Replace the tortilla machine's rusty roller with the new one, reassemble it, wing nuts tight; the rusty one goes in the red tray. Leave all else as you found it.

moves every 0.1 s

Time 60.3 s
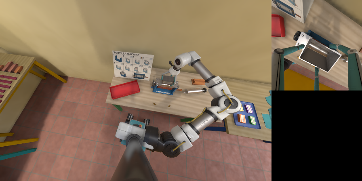C569 R579698355499600500599501483101t500443699i550529700m450529700e624626279

Rt500505500i496497500m504497500
Rt500505500i496497500m504498500
Rt500500501i496497500m504498500
Rt500499500i496498500m504498500
Ri496498500m504498500
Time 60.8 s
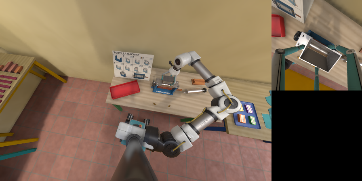C569 R579698355499600500599501483092t500445700i545525700m456525700e624626279

Ri496498500m504498500
Rt500502500i498499500m502499500
Rt500506500i492496499m508496499
Rt500511499i487493498m513493498
Ri486493498
Rm513493499
hold
Rm513494499
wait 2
R499494499
R499488499
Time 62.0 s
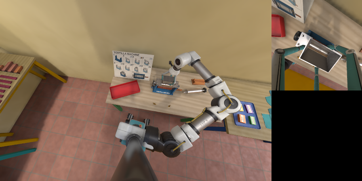C569 R579698355499600500599501483087t500448699i543524699m457524699e625626279

R499481499
R500475501
R505471513
R512469528
